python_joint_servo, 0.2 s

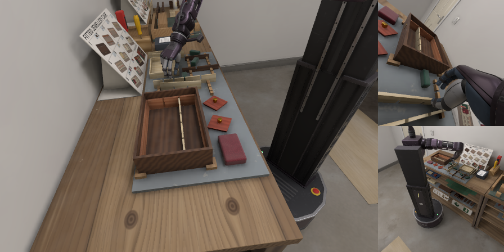R joints 48 82 -93 97 -17 -1 89, 421 -378 950, 18 1 -98, 91 38 17, 29, tips 12 19 105, 20 60 105, 5 60 105, -8 33 55, -18 33 50. Torso joints 831. Base. Camera 768 254 1319, -39 -62 -68, -80 59 -7
arm.servo_j([0.841, 1.434, -1.625, 1.690, -0.292, -0.021, 1.554])
arm.gripper.move(0.029)
arm.move_thumb(0.012, 0.019, 0.105)
arm.move_index(0.020, 0.060, 0.105)
arm.move_middle(0.005, 0.060, 0.105)
arm.move_ring(-0.008, 0.033, 0.055)
arm.move_little(-0.018, 0.033, 0.050)
torso.move(0.831)
base.move(0.000, 0.000, 0.000)

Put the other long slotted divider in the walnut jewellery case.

arm.servo_j([0.573, 1.431, -1.334, 1.588, -0.262, 0.224, 1.388])
arm.move_thumb(0.012, 0.018, 0.105)
arm.move_index(0.020, 0.061, 0.105)
arm.move_little(-0.017, 0.032, 0.049)
